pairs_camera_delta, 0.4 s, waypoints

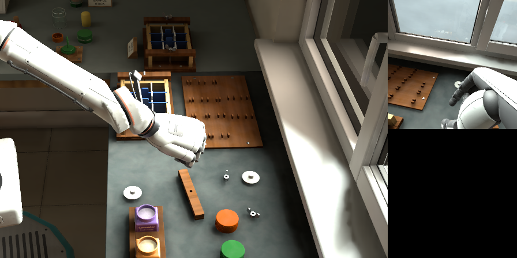R -30 45 1524, -2 38 93, 100 7 -1, 19, tips 21 38 177, 22 95 178, 9 62 105, -14 57 94, -30 55 85. Base. Camera 1131, 5 -76 -65

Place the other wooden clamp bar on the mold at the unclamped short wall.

position x=+24 y=+80 z=-32 rotation rx=+0.7 ry=-12.7 rz=-10.9 grip=-1 thumb thumb_x=+0 thumb_y=+0 thumb_z=+0 index index_x=-1 index_y=+0 index_z=+0 middle middle_x=+0 middle_y=+0 middle_z=+0 ring ring_x=+0 ring_y=+0 ring_z=+0 little little_x=+0 little_y=+0 little_z=-1 | base forward=+0 left=+0 turn_left=+0.0
